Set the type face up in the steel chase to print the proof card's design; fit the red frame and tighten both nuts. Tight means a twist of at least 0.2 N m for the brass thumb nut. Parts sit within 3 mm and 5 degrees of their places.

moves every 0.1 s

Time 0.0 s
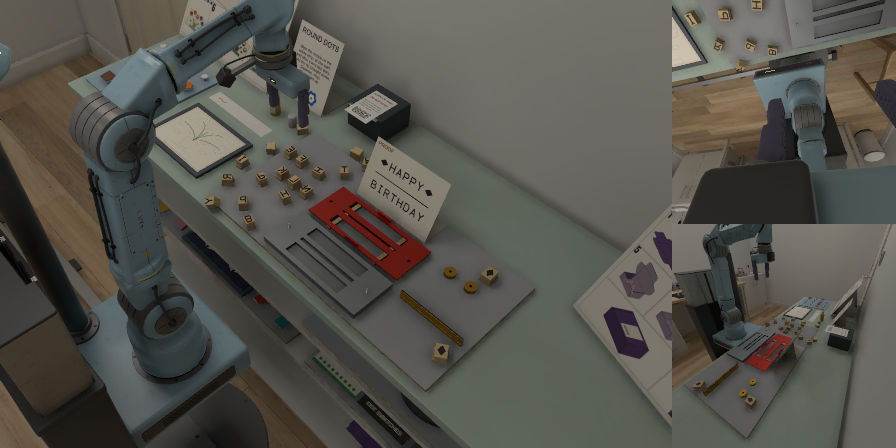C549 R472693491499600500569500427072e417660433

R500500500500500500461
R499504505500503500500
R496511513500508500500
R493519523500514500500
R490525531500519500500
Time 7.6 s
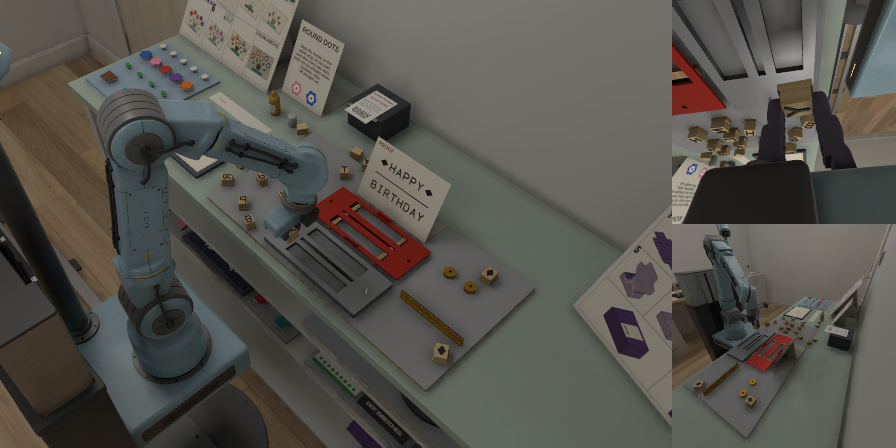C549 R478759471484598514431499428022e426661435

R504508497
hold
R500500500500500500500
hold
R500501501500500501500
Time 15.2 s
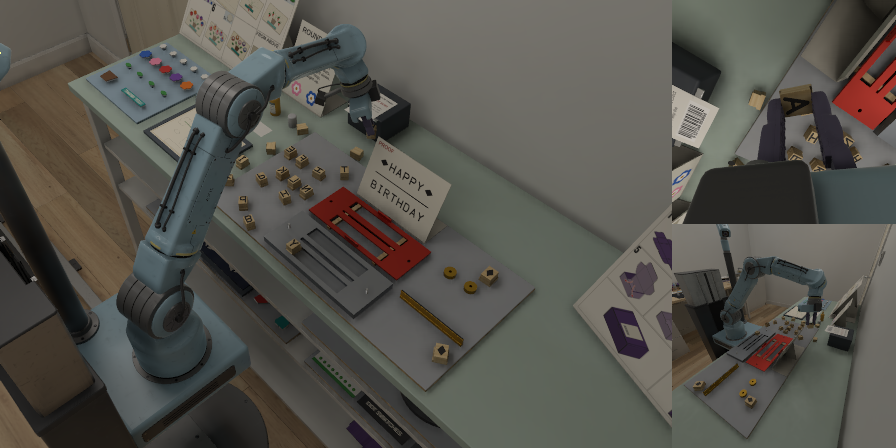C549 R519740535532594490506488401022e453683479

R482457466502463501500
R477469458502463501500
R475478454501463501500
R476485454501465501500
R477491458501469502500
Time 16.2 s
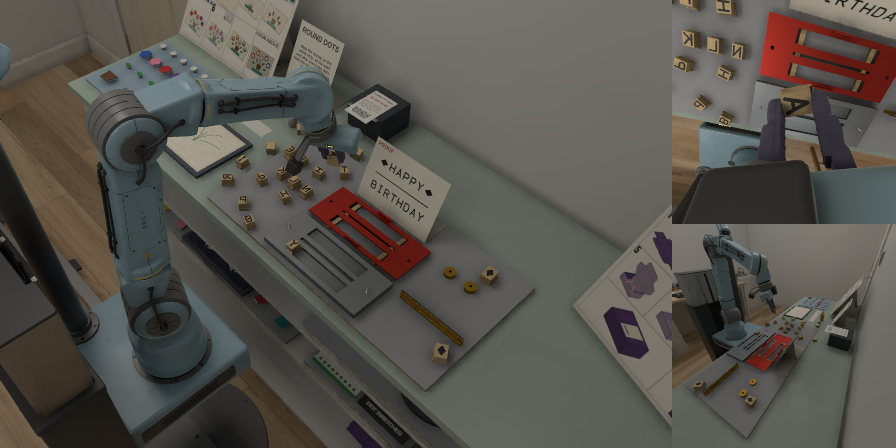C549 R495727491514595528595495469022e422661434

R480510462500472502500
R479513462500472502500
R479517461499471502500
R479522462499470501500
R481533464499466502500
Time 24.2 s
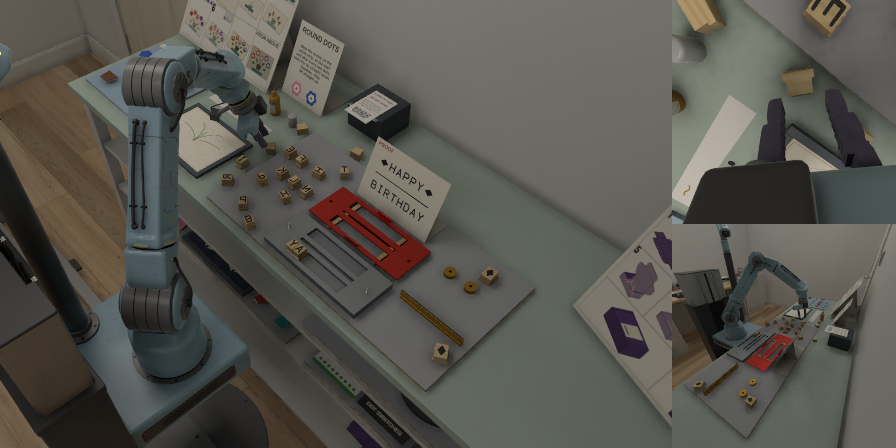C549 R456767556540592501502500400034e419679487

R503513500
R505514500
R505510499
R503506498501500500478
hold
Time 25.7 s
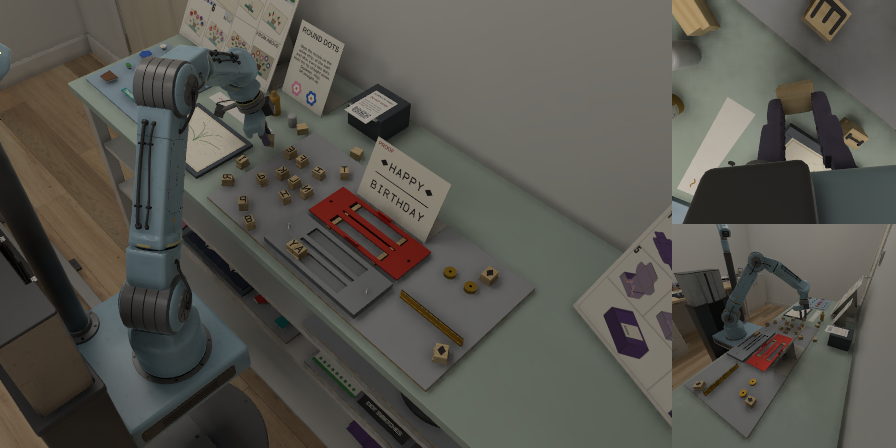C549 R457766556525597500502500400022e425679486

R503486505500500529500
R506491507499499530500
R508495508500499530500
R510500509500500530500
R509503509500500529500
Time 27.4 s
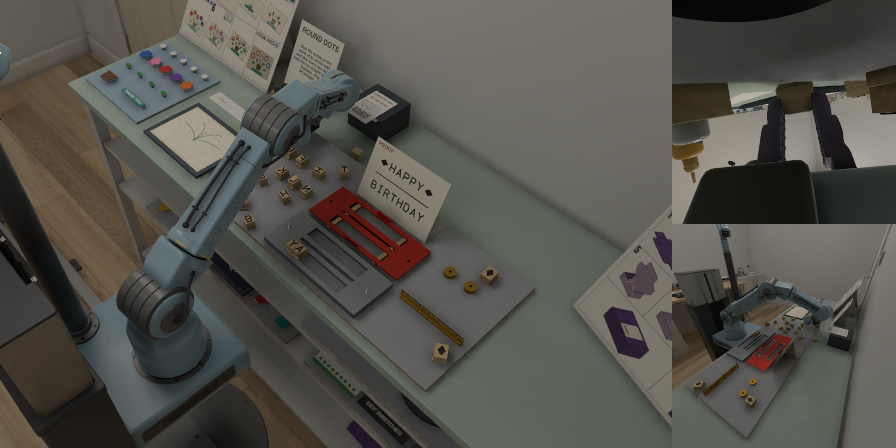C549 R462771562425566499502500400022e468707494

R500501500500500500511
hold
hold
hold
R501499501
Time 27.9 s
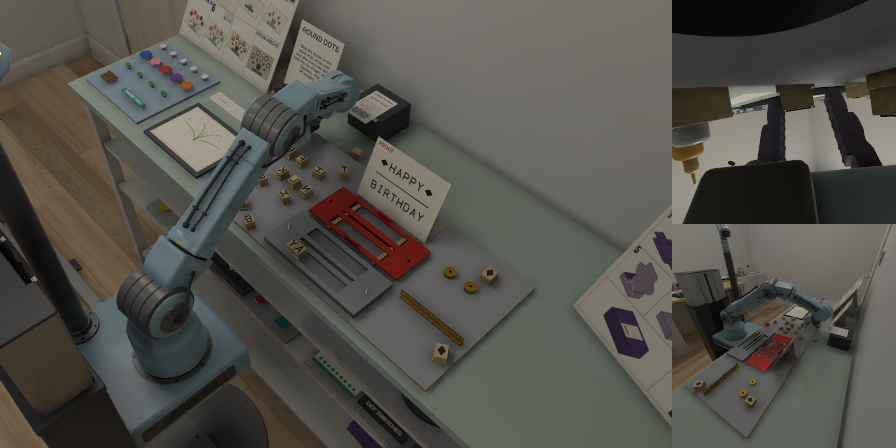C549 R462771562425566498502500400034e468707495

R502498502
R504494502
R506488501
R506484501500500499500
R502483500500500497500
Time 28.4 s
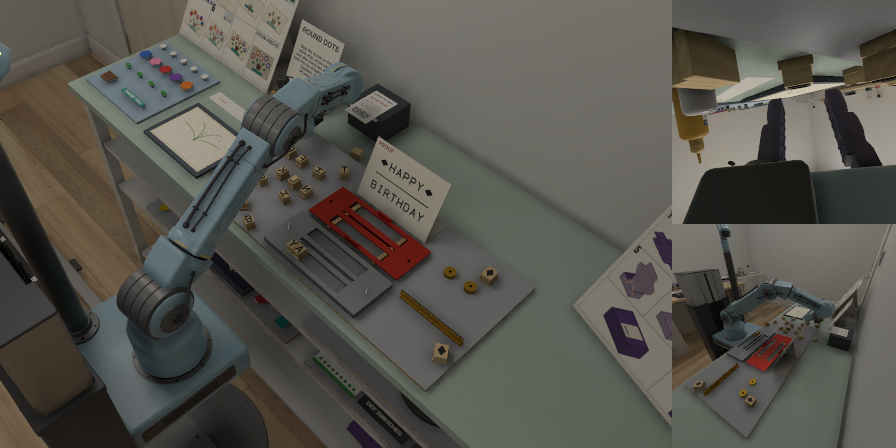C549 R465766563426567498502500400034e468707494

R498487500500500490500
R497494500501500479500
R497499500501500470500
R498501500500500466500
R499501500500500466500
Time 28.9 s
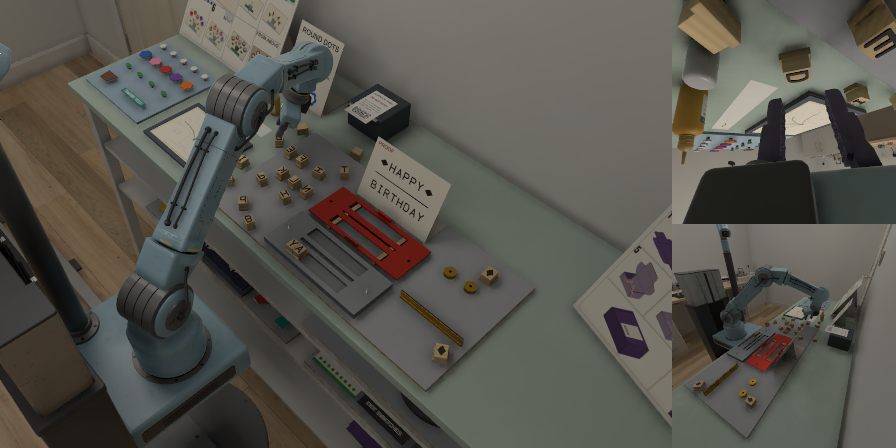C549 R463764563464593499502500400034e453693492

R499500500501500468500
R499499500501500474500
R500500501500500482500
R500500501500501489500
hold
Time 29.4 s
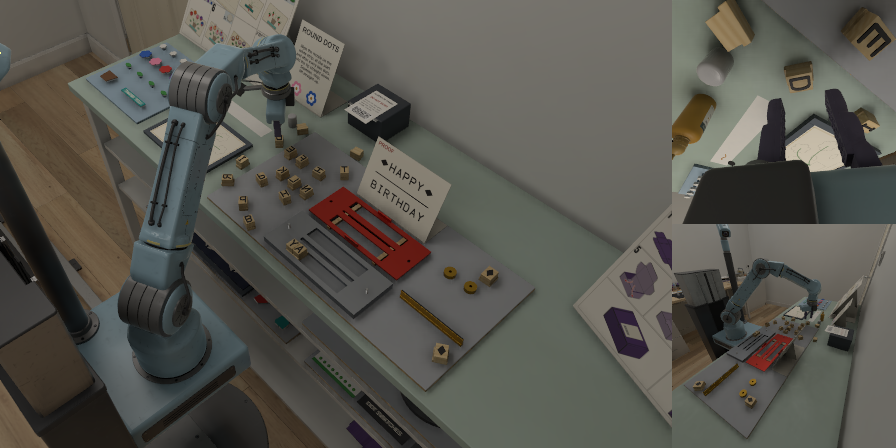C549 R463764563499600500502500400034e438685491

R500500499500500499500
hold
hold
R499509501
R499518500500499499500
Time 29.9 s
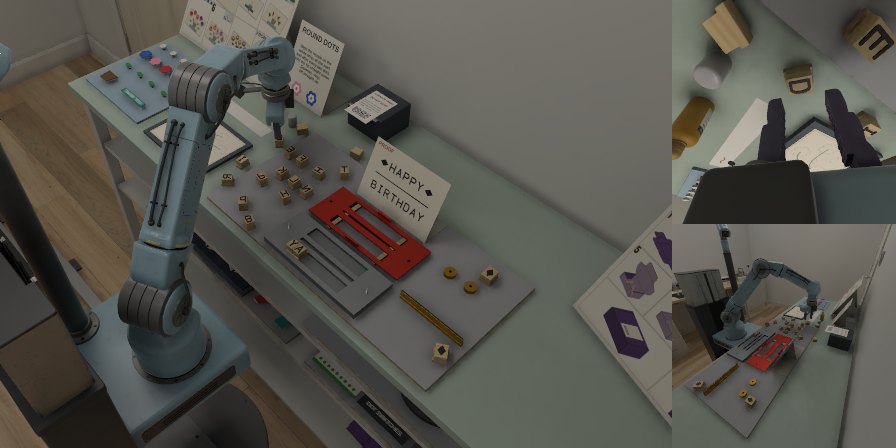C549 R463766563499600500502500400034e437685491

R499520500
R500515499
R501510499
R500506498500501500482
hold
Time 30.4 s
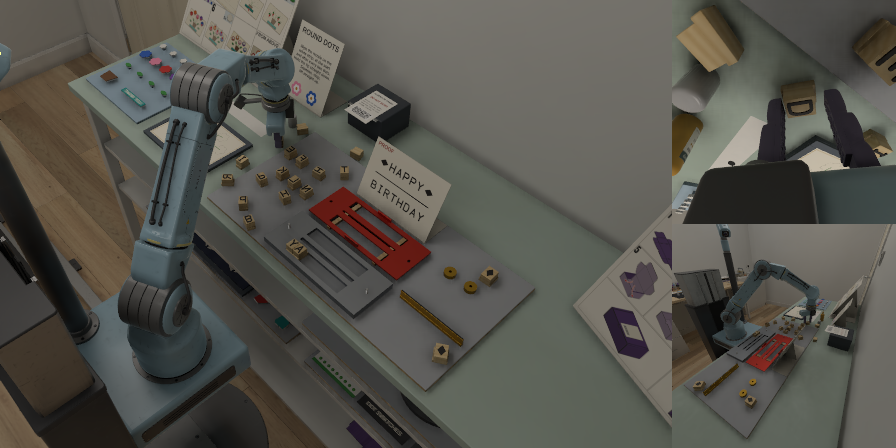C549 R463773563500600500502500400029e438687493

hold
R500500500
hold
hold
R500498500500500500490
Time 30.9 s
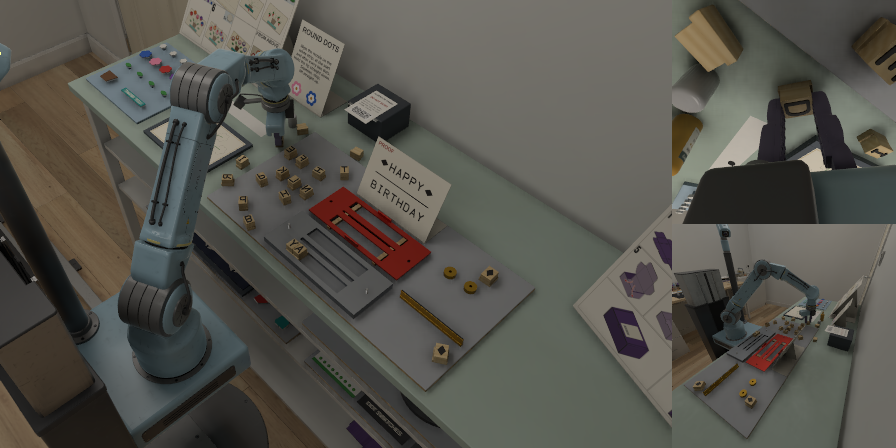C549 R463773563500600500502500400023e438687493

R500488500
R501475498500501500500e501492491
R502463491500505500500
R505459481500510500500
R509471462500513501500
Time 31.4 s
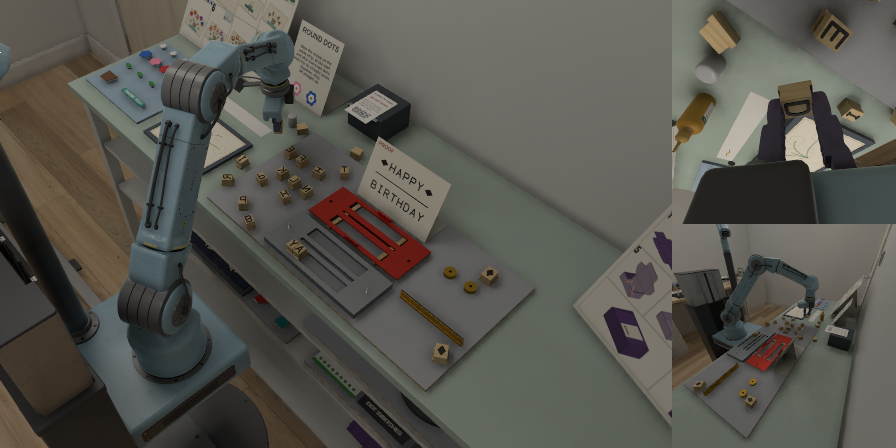C549 R464756557500600501492501400022e436681486

R514488445500514501500
R515497437500514500500
R515500437499514500500
R515501437499514500500
R516502436499514500500
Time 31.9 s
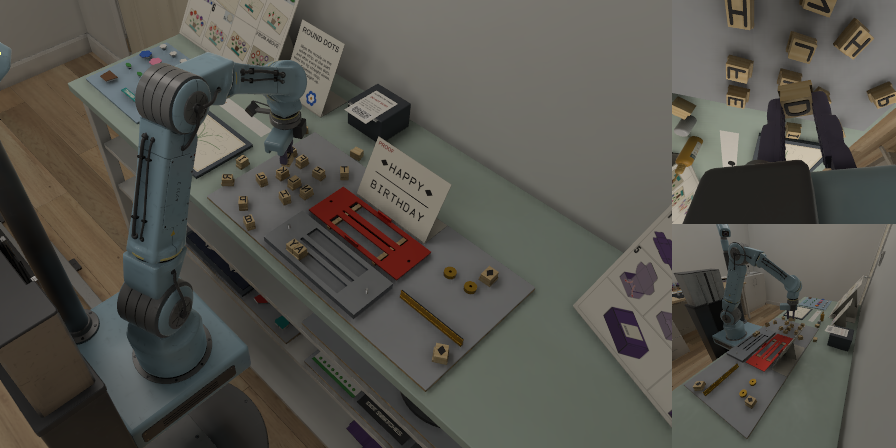C549 R473755523500600500466500406022e433668464

R515501436499514500500
R515501437500514501500
R515501437500513500500
R515501437499513500500
R515501437499514500500
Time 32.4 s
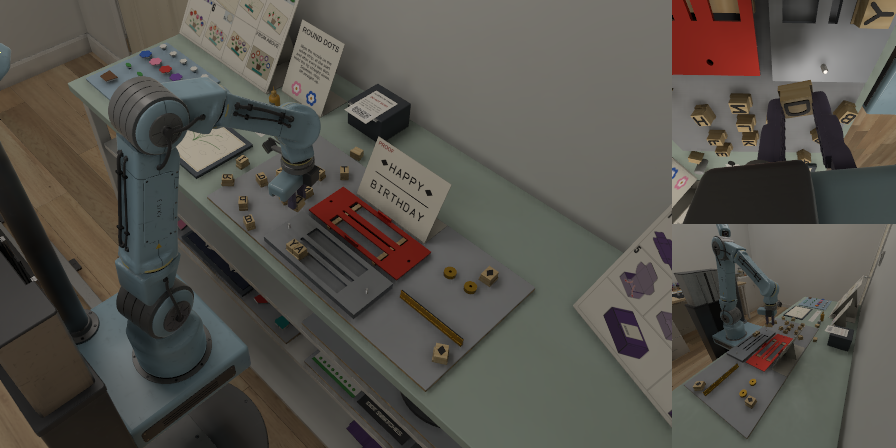C549 R481756488500600500443500418022e428662445

R515501437499514500500
R514502442499513500500
R512504452499511501500
R509509467500507500500
R505513482500504500500
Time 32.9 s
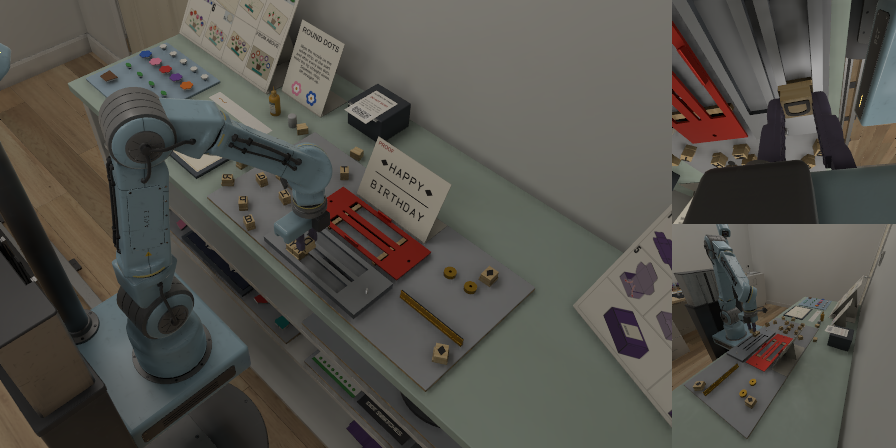C549 R487759463500600500428500430022e426661436

R502509493499502500500
hold
hold
hold
R500505501498500503500
R499510501495500506500
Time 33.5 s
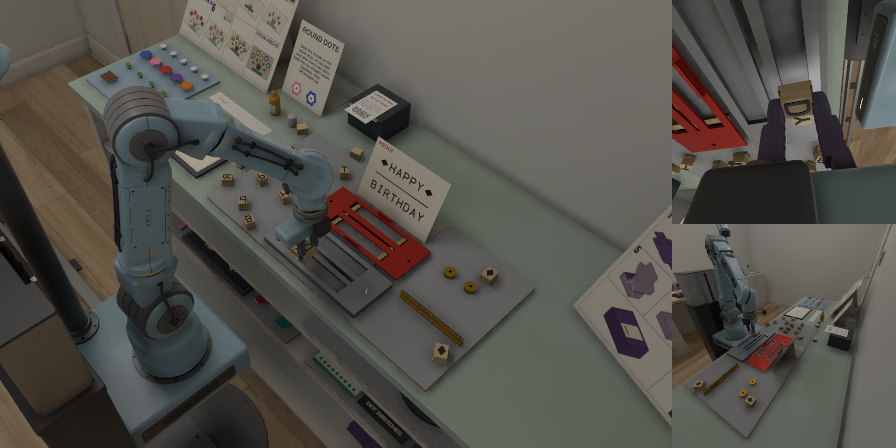C549 R487761462498600498427497431022e428661438

R500512501495500506500
R500511500497500504500
R500509500
R499507501
R499504502
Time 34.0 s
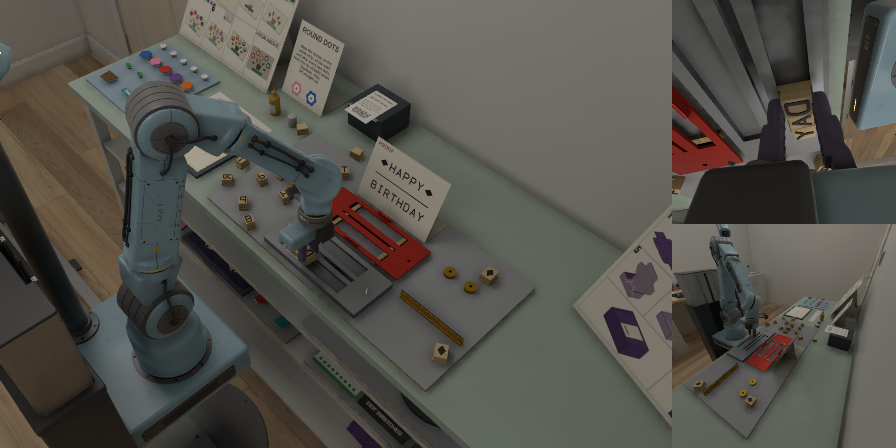C549 R487767463492599493428489432022e433663443

R500503503501500499500
R499502503503500497500
R498502503504500495500
R498503503504500495500
R498503502504500496500
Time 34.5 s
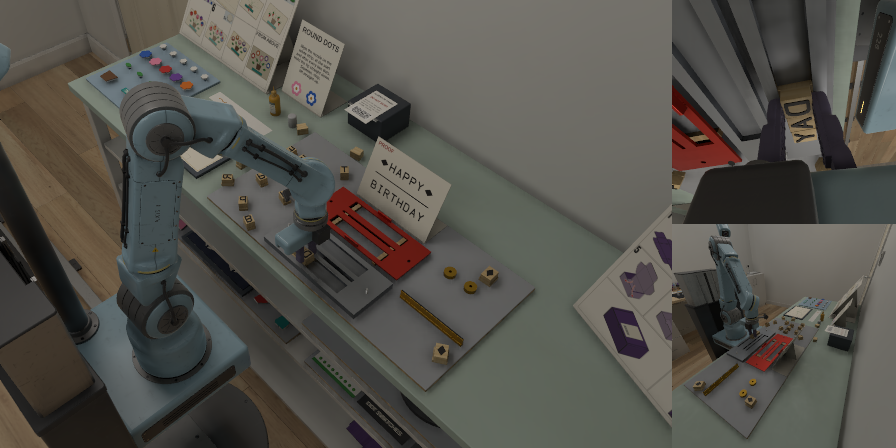C549 R486768464497600498427496431022e432663441

hold
R500501501
hold
hold
R500500500500500500500
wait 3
R500500500500500500510
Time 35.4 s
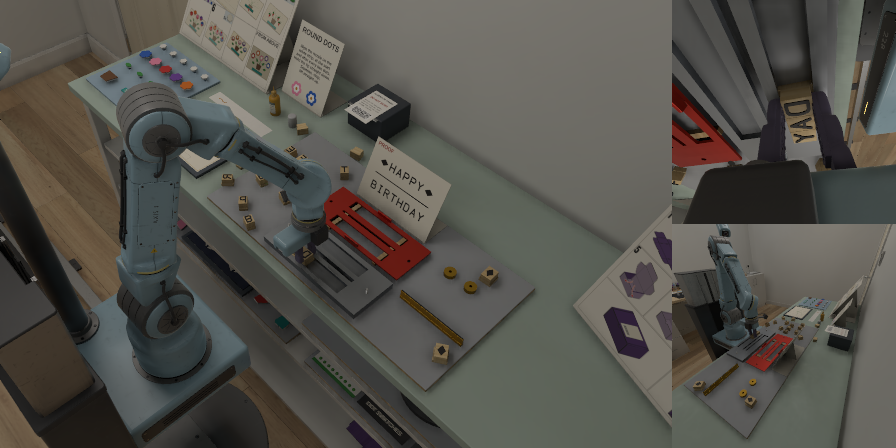C549 R486768464499600499427499431022e431662441

R500500500500500500508
hold
hold
hold
R501498501
R501492502500499500500
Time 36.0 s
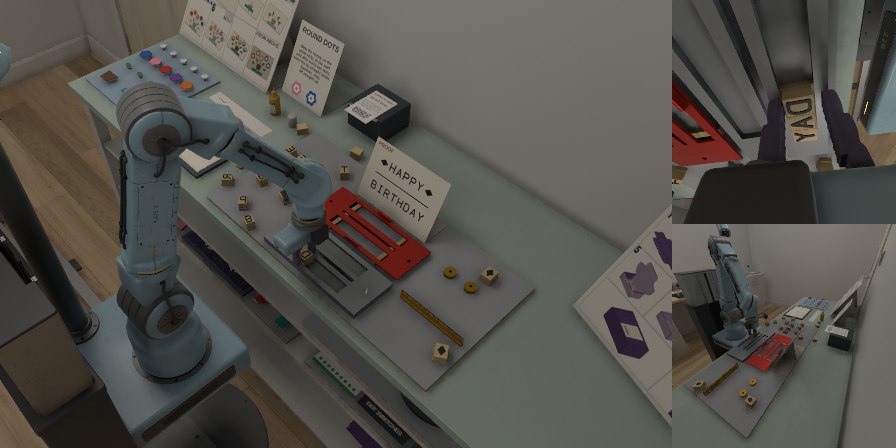C549 R486768464498600499427499431031e431662441

R501482502500495500500
R497476508500489500500
R491477524500478500500
R485483540500468499503
R480492551500462499500
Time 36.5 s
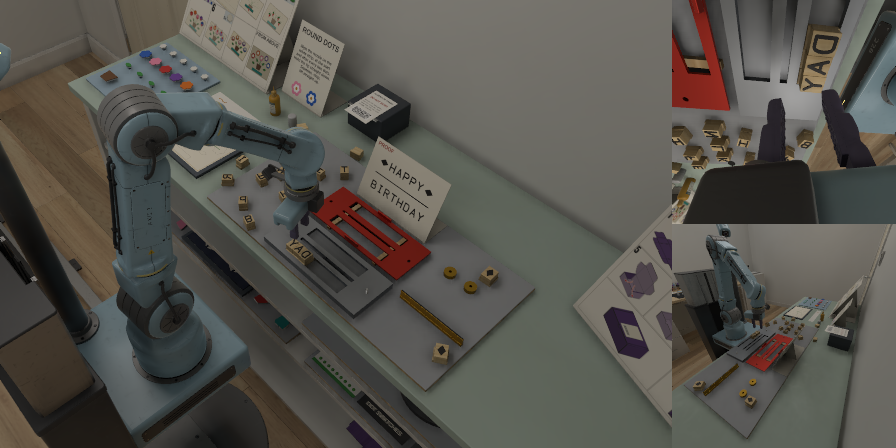C549 R481757477500600499459499409033e425661438

R478500556501460500500
R477504558500460500500
R478504556500461500500
R480504550501465500500
R484506541501471500500
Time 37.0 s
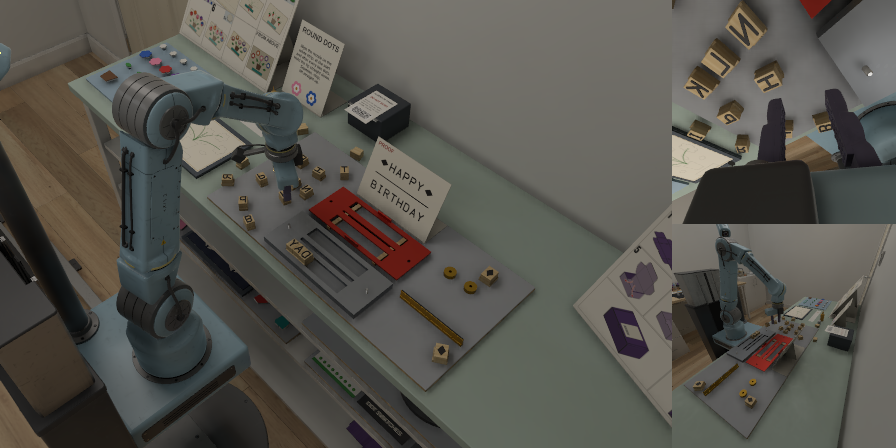C549 R470759505500600500529500404034e428663449

R490510526501481500500
R495511514500490500500
R498506505500496500500
hold
hold
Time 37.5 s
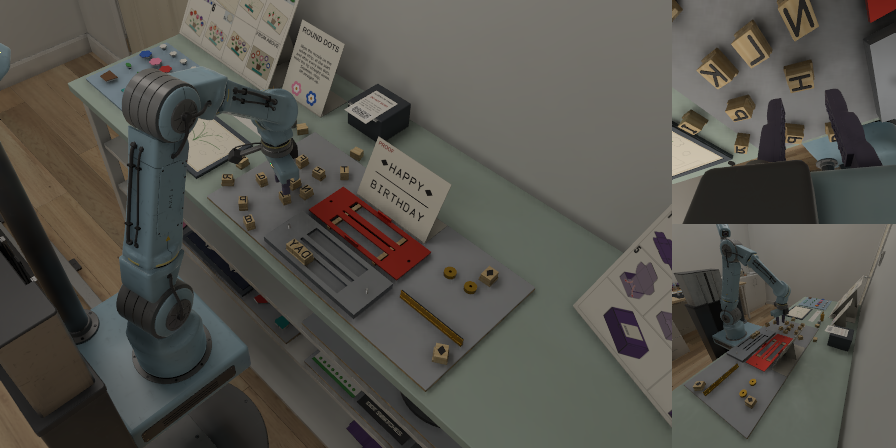C549 R467762511500600500542500409034e430665455

R501500500
hold
R500501500
R500506500500498500500
R501513499501495500500
R501517499501496500500
R500516499
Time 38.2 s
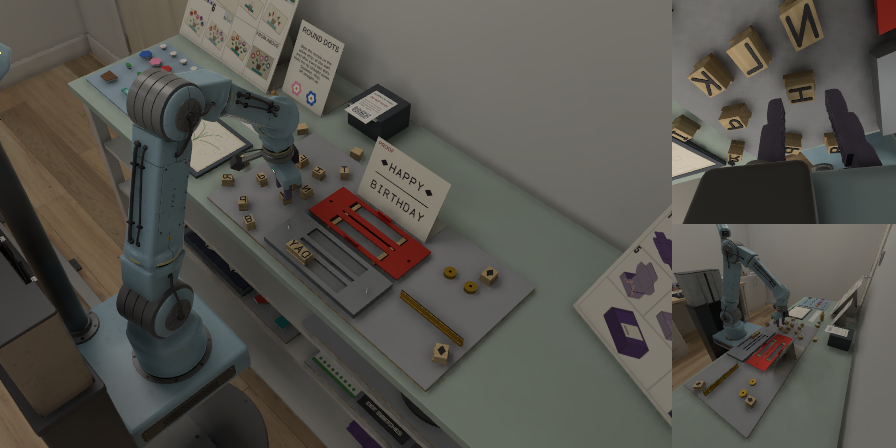C549 R468767511500600501546501411034e432666457

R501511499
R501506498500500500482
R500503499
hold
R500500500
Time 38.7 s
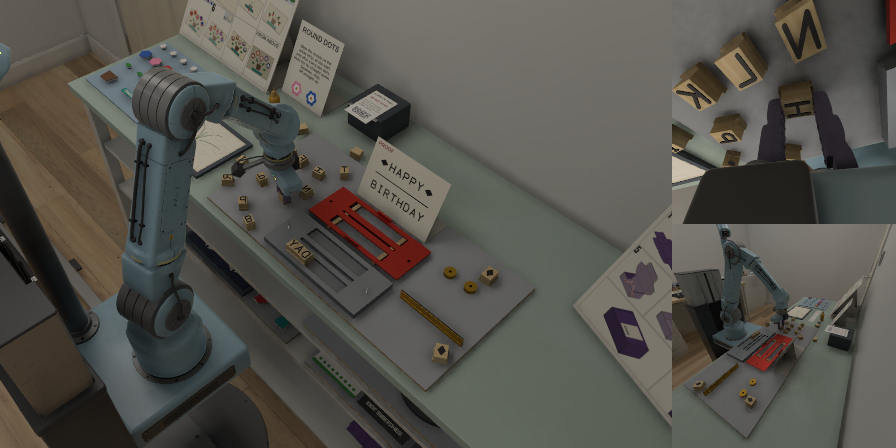C549 R468770510500600501546501411023e433666458

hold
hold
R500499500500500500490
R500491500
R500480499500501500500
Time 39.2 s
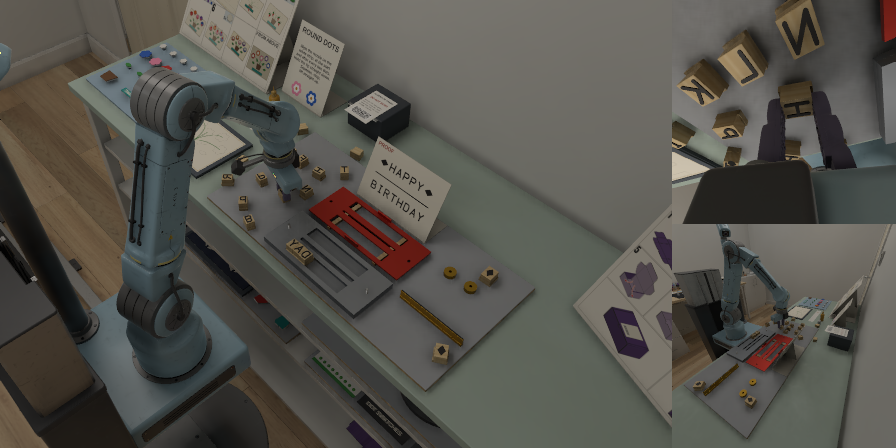C549 R468768510500600501546501411022e433666457

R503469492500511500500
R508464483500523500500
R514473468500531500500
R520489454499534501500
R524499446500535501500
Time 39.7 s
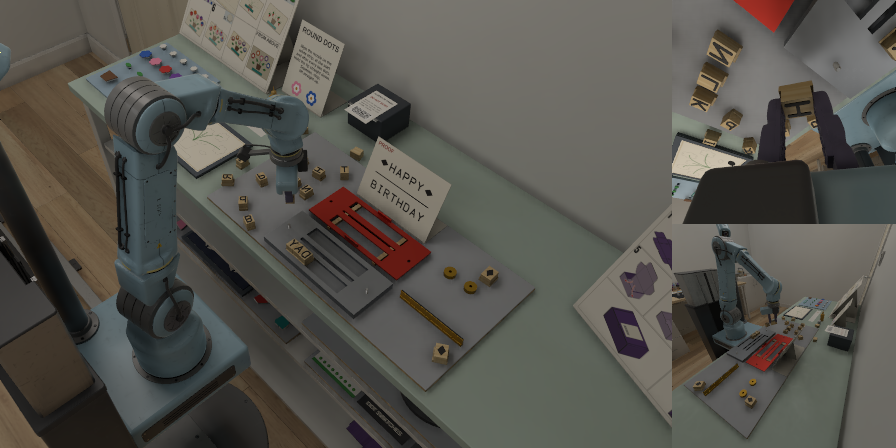C549 R475755494500600501498501400024e427662445

R524501446500535500500
R524502445499536500500
R523502446499535500500
R522503450500532500500
R519504456500528500500
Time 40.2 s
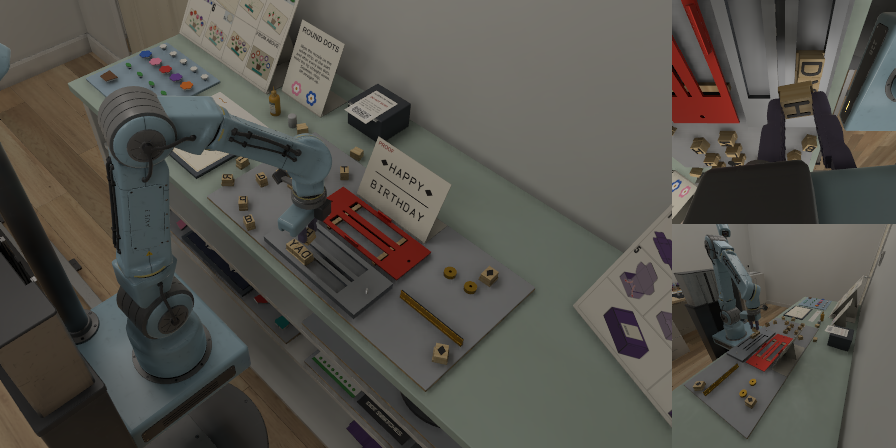C549 R488757466500600501439501421022e425661436

R513509469500520501500
R507513483500511500500
R504510493499505500500
R501503498499502500500
R500500500
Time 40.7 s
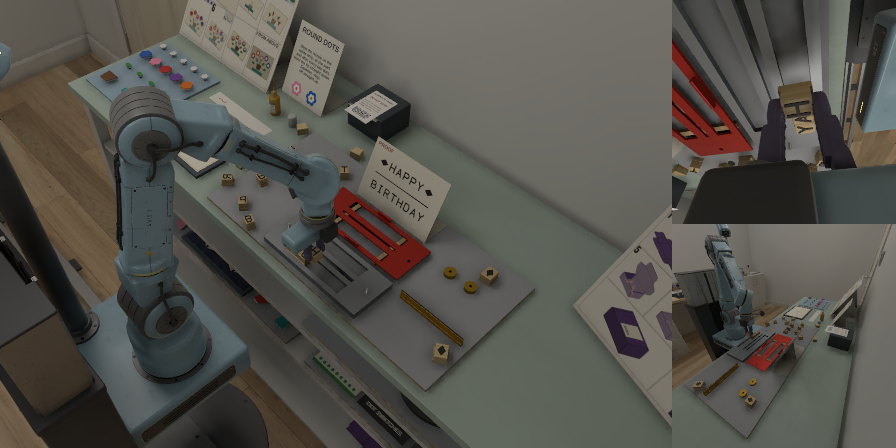C549 R491761459499600500427500432022e428662437

hold
hold
R499504500498500502500
R499510500495500505500
R499512501495500506500
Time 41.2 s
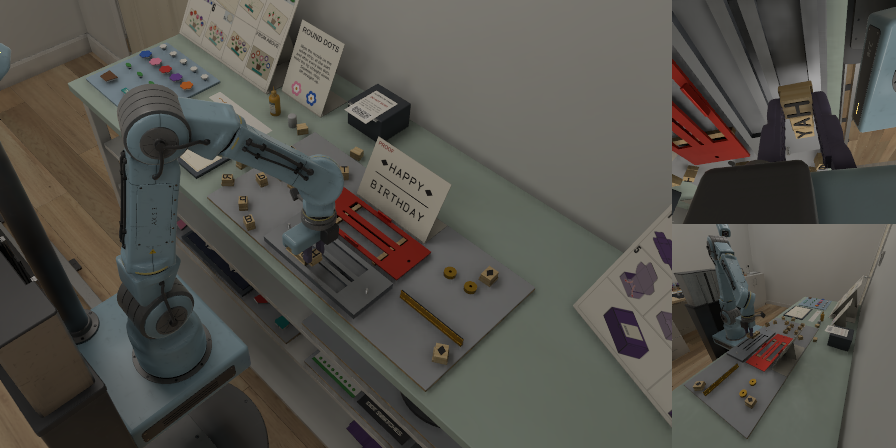C549 R490763459495600495427493432022e431662439

R500511500496500504500
R500509500498500502500
R500508501
R500505502
R500502503501500499500
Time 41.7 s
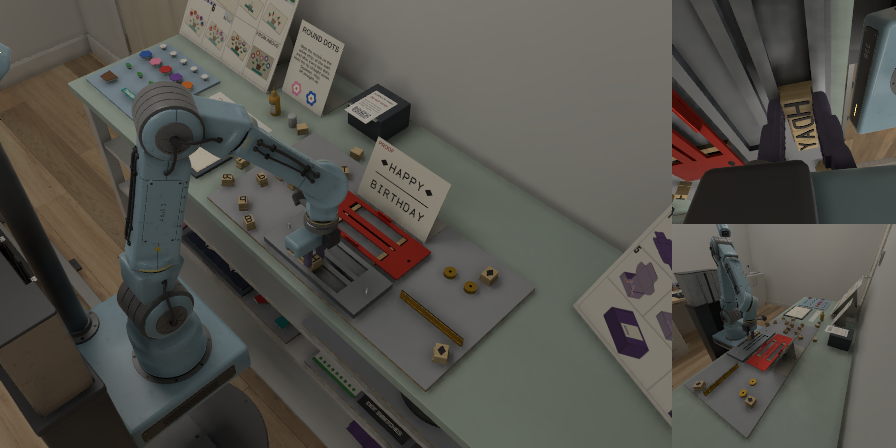C549 R490767459492599493427489432022e435664443

R498502503503500497500
R497503504505500495500
R498503503505500495500
R499502501503500496500
R499502501502500498500
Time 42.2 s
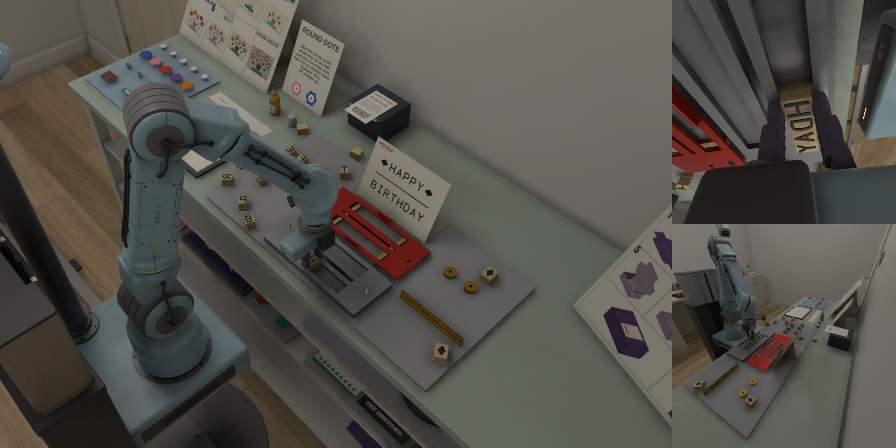C549 R489768460499600499427499432022e433663441

hold
hold
R500500500500500500500
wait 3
R500500500500500500510
R500500500500500500508
hold
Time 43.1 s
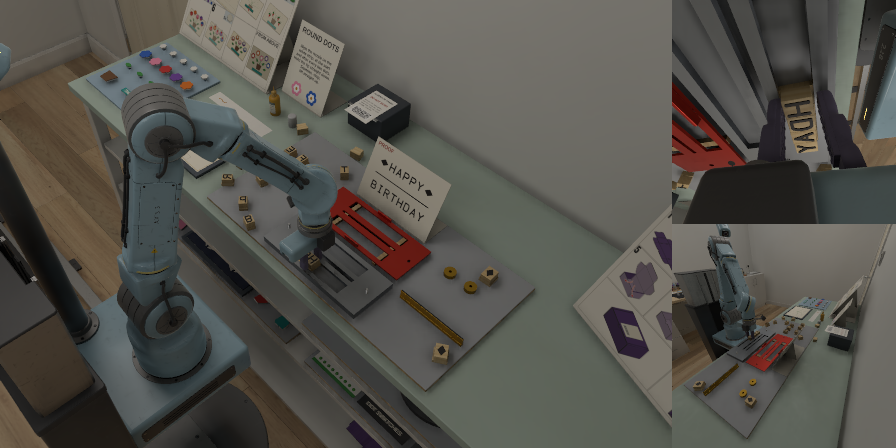C549 R489768460499600499427499431031e432663441

hold
R500500501
R500498502
R501494502
R501485502500498500500
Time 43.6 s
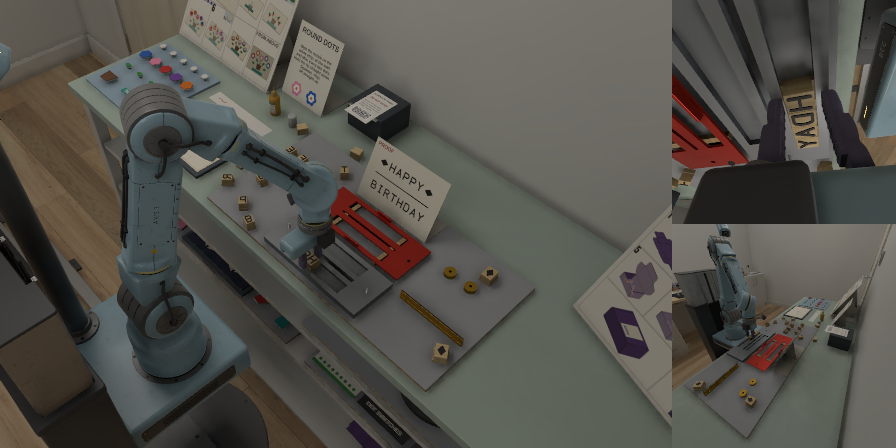C549 R489767461499600499427499431031e432662440

R501478505500496499500
R503475518498491497500
R506479533496486496503
R508489547496484495500
R509498554496483494500
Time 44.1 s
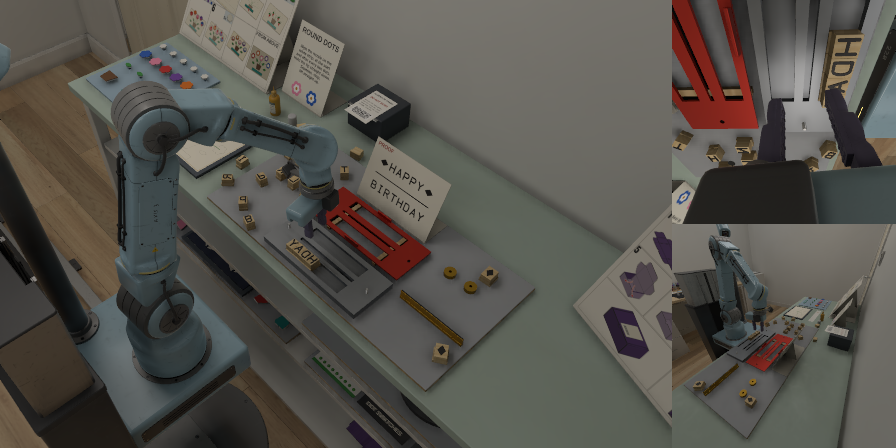C549 R492757477507600495444500417034e429662441

R509502558497482494500
R509502558497482493500
R510502558498482493500
R509502558498482493500
R510502557499482493500
